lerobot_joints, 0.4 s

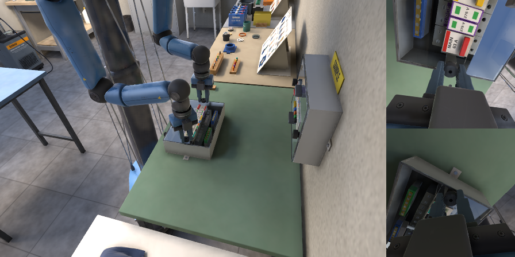R joints -30 0 103 0 -103 49, 386 -41 94, 0 0 -100, -33 -94 0, 23. L joints -8 -29 127 0 -98 -49, 252 193 94, 0 0 -100, -83 -55 0, 25. Torso joints 832. Base. Camera 925 -434 738, -58 47 -67, 68 73 -8
{"right_j1.pos": -29.7, "right_j2.pos": -0.3, "right_j3.pos": 103.2, "right_j4.pos": -0.2, "right_j5.pos": -103.0, "right_j6.pos": 49.0, "right_grip.pos": 25, "left_j1.pos": -7.6, "left_j2.pos": -29.4, "left_j3.pos": 127.0, "left_j4.pos": 0.0, "left_j5.pos": -97.9, "left_j6.pos": -48.9, "left_grip.pos": 26, "t1.pos": 831.6, "forward.pos": 0.0, "left.pos": 0.0, "turn_left.pos": 0.0}

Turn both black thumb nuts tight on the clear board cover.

{"right_j1.pos": -29.6, "right_j2.pos": -0.3, "right_j3.pos": 103.2, "right_j4.pos": 0.0, "right_j5.pos": -103.2, "right_j6.pos": 99.8, "right_grip.pos": 20, "left_j1.pos": -7.4, "left_j2.pos": -29.2, "left_j3.pos": 127.0, "left_j4.pos": 0.1, "left_j5.pos": -97.9, "left_j6.pos": -99.9, "left_grip.pos": 20, "t1.pos": 831.8, "forward.pos": 0.0, "left.pos": 0.0, "turn_left.pos": 0.0}
